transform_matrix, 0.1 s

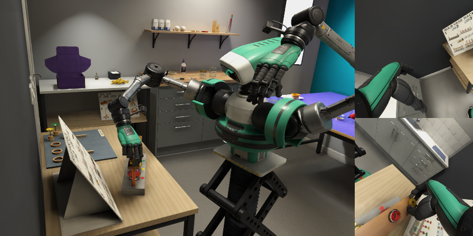R 511 -133 143, 1 0 -100, 4 100 0, 20, tips 17 29 124, 25 64 126, 5 65 126, -10 43 56, -22 42 51. L 370 304 485, 0 0 -100, -100 0 0, 96, tips 15 12 123, 21 -106 124, 4 -106 125, -13 -107 122, -28 -104 102. Base. Camera 1003 724 656, -60 -74 -32, -79 61 5
right matrix: -0.999 0.039 0.005 0.511 0.039 0.999 -0.004 -0.133 -0.006 -0.004 -1.000 0.143; gripper: 0.020; thumb: 0.017 0.029 0.124; index: 0.025 0.064 0.126; middle: 0.005 0.065 0.126; ring: -0.010 0.043 0.056; little: -0.022 0.042 0.051
left matrix: 0.000 -1.000 0.001 0.370 -1.000 0.000 -0.002 0.304 0.002 -0.001 -1.000 0.485; gripper: 0.096; thumb: 0.015 0.012 0.123; index: 0.021 -0.106 0.124; middle: 0.004 -0.106 0.125; ring: -0.013 -0.107 0.122; little: -0.028 -0.104 0.102
base: 0.000 0.000 0.000

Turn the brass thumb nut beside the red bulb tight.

right matrix: -0.995 -0.101 0.006 0.513 -0.101 0.995 -0.004 -0.134 -0.005 -0.004 -1.000 0.142; gripper: 0.023; thumb: 0.017 0.028 0.124; index: 0.024 0.066 0.126; middle: 0.005 0.067 0.126; ring: -0.011 0.042 0.056
